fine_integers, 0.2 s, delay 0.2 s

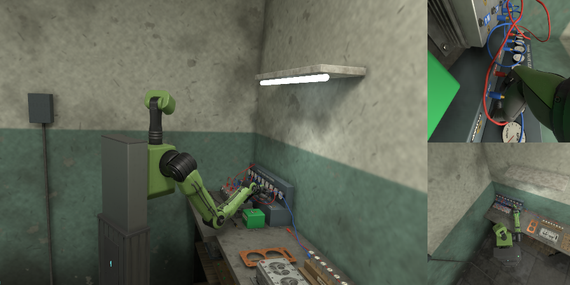R 720 -230 926, 62 -59 -51, 71 70 6, 14, tips 17 26 106, 17 68 107, 6 43 74, -10 40 66. Base. Camera -678 -1056 1513, 72 68 -16, 69 -72 5
71966,-23001,92623,8637,19538,-4050,1423,1749,2638,10638,1716,6790,10747,642,4333,7443,-997,4027,6624,0,0,0

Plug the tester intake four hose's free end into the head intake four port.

70946,-21932,93359,8665,19592,-3835,1421,1740,2592,10620,1709,6813,10722,570,4341,7375,-1000,4026,6634,-1,0,-2
